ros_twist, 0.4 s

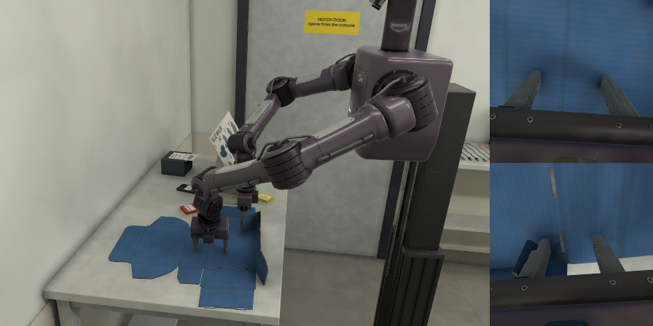R 434 -130 29, 0 0 -100, 0 -100 0, 56. L 531 27 17, 0 -34 -94, -100 0 0, 79. Base. Camera 407 1116 742, 2 -93 -37, -100 -4 3

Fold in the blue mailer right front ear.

right_twist: {linear: {x: -0.061, y: 0.056, z: 0.000}, angular: {x: 0.00, y: 0.00, z: 0.00}}
right_gripper: {position: 0.056}
left_twist: {linear: {x: 0.000, y: 0.000, z: 0.000}, angular: {x: 0.00, y: 0.00, z: 0.00}}
left_gripper: {position: 0.080}
cmd_vel: {linear: {x: 0.000, y: 0.000}, angular: {z: 0.000}}
